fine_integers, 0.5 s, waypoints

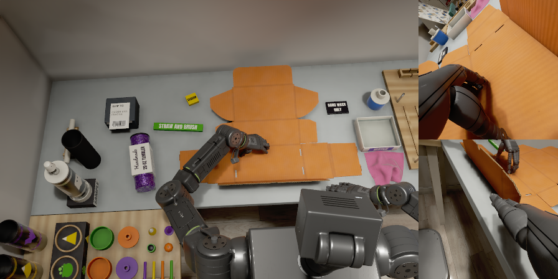R 271 -243 821, -33 26 -91, 73 68 -7, 23, tips 47 87 62, 22 121 81, 3 126 89, -15 119 85, -34 103 72. L 504 56 794, 2 0 -100, -13 99 -1, 81, tips 12 10 103, 18 -88 105, 3 -89 105, -11 -90 102, -24 -88 86. Base. Camera -39 188 2113, 42 3 -91, -4 -100 -5
27144,-24275,82113,-11060,-24819,-1514,2343,4663,8738,6236,2248,12063,8109,340,12618,8914,-1451,11899,8539,-3379,10307,7159,50391,5567,79420,-2028,31190,-88,8060,1235,1022,10332,1762,-8779,10468,336,-8925,10534,-1056,-9008,10211,-2366,-8791,8572,0,0,0

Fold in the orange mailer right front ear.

32627,-21827,82096,-11145,-22170,-1673,2329,4763,8727,6270,2245,12063,8103,327,12861,8583,-1487,12160,8192,-3385,10304,7163,50282,5776,77925,-2039,31384,808,8060,1246,971,10424,1762,-8935,10455,134,-9144,10716,-1052,-9008,10211,-2366,-8791,8572,-2,-11,-3
